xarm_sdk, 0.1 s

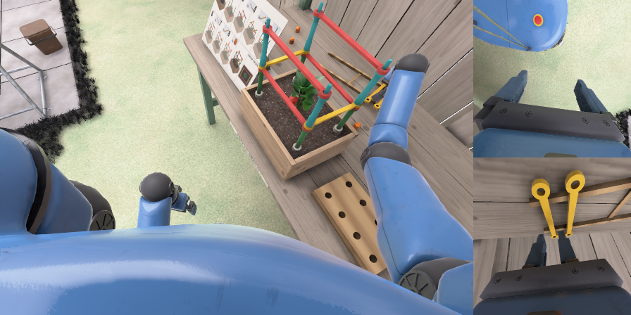R 782 -465 744, 49 -37 -79, 61 80 0, 27. L 212 237 620, 0 0 -100, 0 100 0, 94. Base. Camera 91 12 1338, 43 9 -90, 19 -98 0
right.set_servo_cartesian([782.2, -464.5, 744.3, -179.8, 38.0, 142.8])
right.set_gripper_position(242)
left.set_servo_cartesian([212.2, 237.5, 619.7, -180.0, 0.0, -180.0])
left.set_gripper_position(850)
base.move(0.0, 0.0, 0.0)

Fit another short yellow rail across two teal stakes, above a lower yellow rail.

right.set_servo_cartesian([782.3, -464.6, 733.9, -179.9, 38.1, 142.7])
left.set_servo_cartesian([212.2, 237.5, 619.5, -180.0, 0.0, -180.0])
